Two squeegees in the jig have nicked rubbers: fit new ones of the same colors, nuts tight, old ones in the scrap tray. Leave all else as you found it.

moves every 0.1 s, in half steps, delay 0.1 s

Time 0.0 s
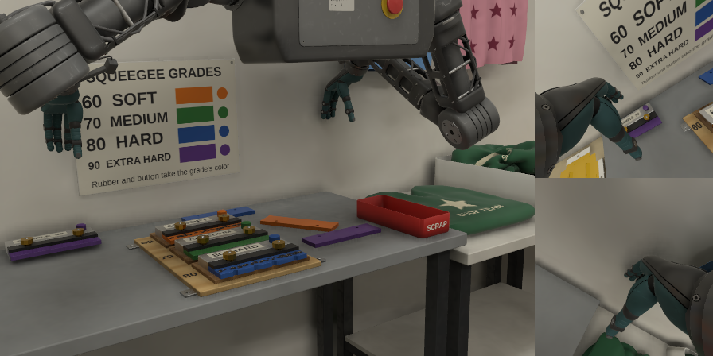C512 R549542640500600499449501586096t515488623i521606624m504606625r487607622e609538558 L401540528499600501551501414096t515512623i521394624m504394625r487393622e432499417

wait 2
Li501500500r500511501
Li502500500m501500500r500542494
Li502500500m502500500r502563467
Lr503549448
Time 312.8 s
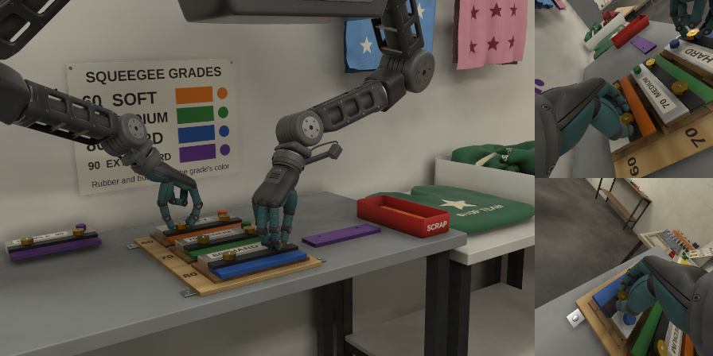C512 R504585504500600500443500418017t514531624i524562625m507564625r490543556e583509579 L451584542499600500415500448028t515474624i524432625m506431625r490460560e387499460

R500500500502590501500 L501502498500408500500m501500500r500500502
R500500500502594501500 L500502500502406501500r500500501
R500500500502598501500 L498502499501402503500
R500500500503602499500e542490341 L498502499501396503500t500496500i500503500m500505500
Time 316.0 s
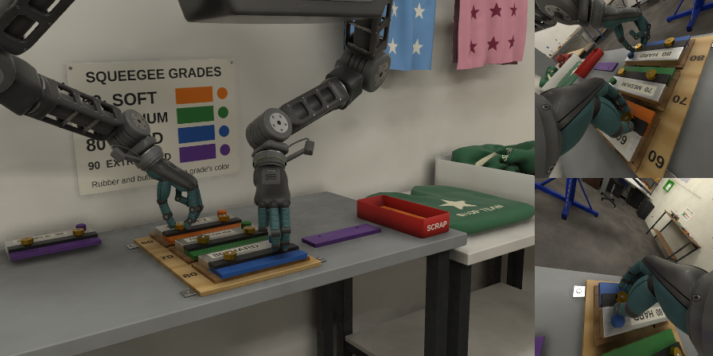C512 R504585505500600501510501401030t516525624i524570625m507570625r490540566e554507591 L451584542499600501401499516015t519469624i524437625m506441625r490457555e387496481

R500500500499438497500t499504500i500496500m500495500 L502498497498562499500t494483495
R501498498499470497500t499504500i500496500m500495500 L500498496500530500500i498511497m501504498
R501498498500490500500t500499500i500496500 Lt492484495
R501500498t500502499i499500500m500499500 Lt492486495i498509497m501503498
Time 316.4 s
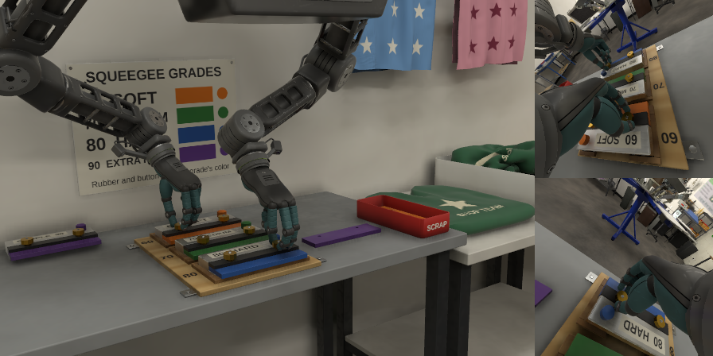C512 R503585505500600500554500416020t515529625i524565625m506564625r490540566e537506590 L451584542500600501419500559014t520469624i524437625m505442625r490457555e392497492

Rt501509497i499498499m500498498r500500498 Lt491488496i499507498m501502498
Rt501515496i499496499m500495498r500500497 Lt491490496m501501499
Rt501516495i499494498m500493497r500500497 Lt491490497i499508498
R500500496t501511497i499495499m500494498r500500497 L500500496
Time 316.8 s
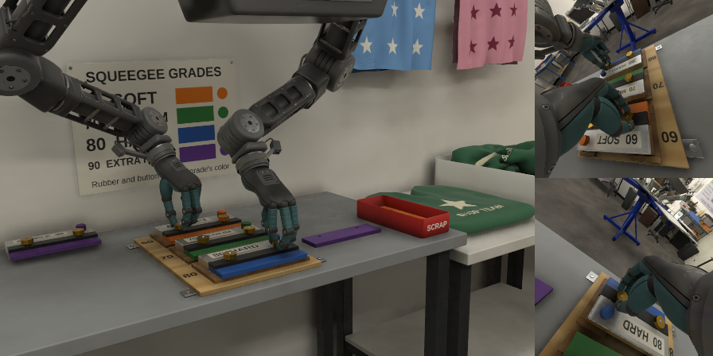C512 R503585505499600500554500416018t515531624i524563625m506563625r490540564e537506590 L451584542500600501419499559015t519469624i524436626m506442625r490457555e392497492

Rr500500497 Lt493486495i498510497m500503498
Rt501511497r500500497 L498500496t501489497i498509497m500502499
Rr500500497 Lm500503499
Lt504491498i498509497
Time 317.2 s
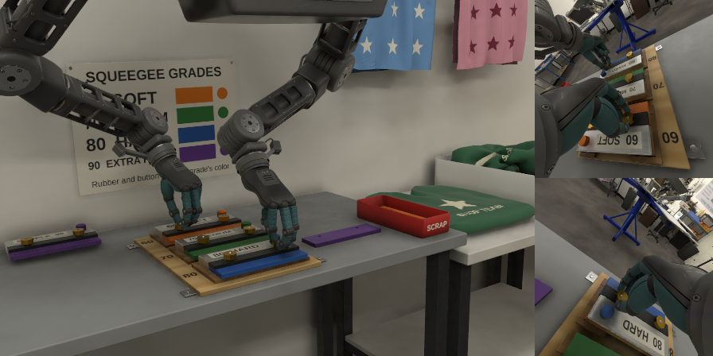C512 R503585505500600500554500416017t515531624i523563625m506563625r490540560e537506590 L452584542500600501420500559012t509467623i524437625m506442624r490457555e392497492

Rr500501497 Li499508498m501502499
R499500497500502500500 Lt503493499i499506499m500501500
R499500497500518500500 Lt501497500i500502500
R499500497500538500500r500501499 Lt499501500i500499500m500499500
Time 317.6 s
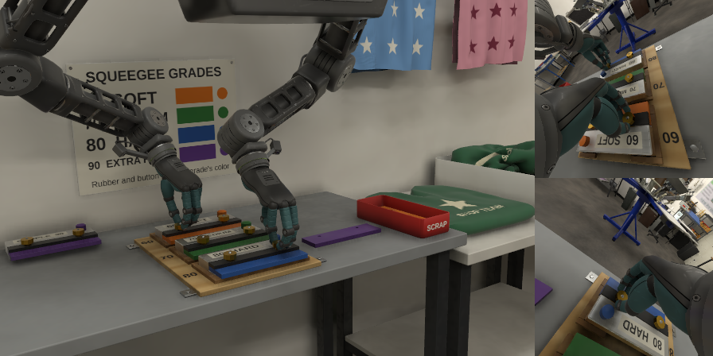C512 R503585505500600500554500416017t515531624i523563625m506563625r490541557e537506590 L452584542500600501420500560013t510468624i524437626m506443625r490457555e392497492

R499500497500566500500 L498494496499492502500t499503499i500497499m500497499
R499500497500588500500 L498486496499480502500t500504499i500495499m500494499
R499500497500600500500 L497474498502450501500t503507500i499494500m500489500r500502504
R499500497499602502500t501513496i499494498r500501500 L498466496502420501500t504505501i499497500m500490501r500503506
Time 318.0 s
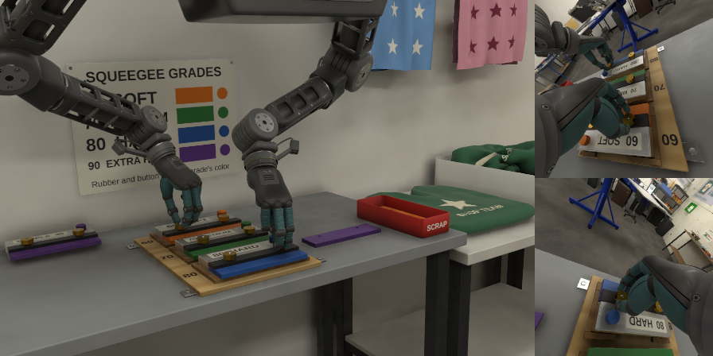C512 R503585505500600501516501401017t515531624i523563625m506563625r490542556e551507591 L452582542499600500417500555019t509471623i524434625m506439624r490457555e391496491

R499500497499602502500t502515496i499493498m500493497 L485464482500396500500t504503501m500495501r500503507e450474388
R499500497499602502500t502517495m499492497 L476466467501386498500r500501506
R499500497500598500500 L462464447503386499500
R501500498502592501500t504517495 L455460435502394501500r500499503
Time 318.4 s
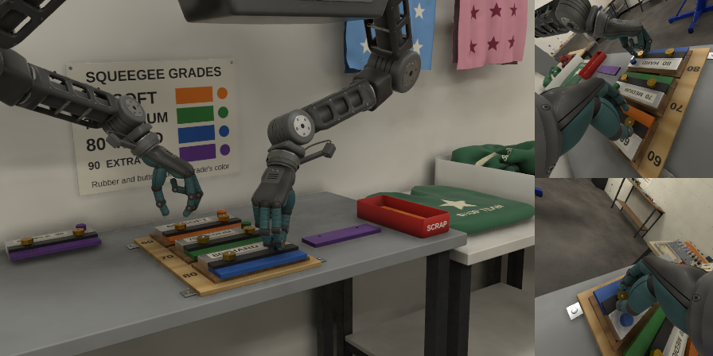C512 R503585504501600500449500414017t514531624i524562625m506563625r490543556e577509583 L449576539499600500400499494030t514476624i523431625m506430625r490461563e382492471

R500500500502584501500i499493498m500492497 L453458434501404498500
R500500500501574503500 L458462442501414498500
R500500500502568501500t508517495 L464466448501420498500
R500500500502560501500 L469472455500424500500t501500500
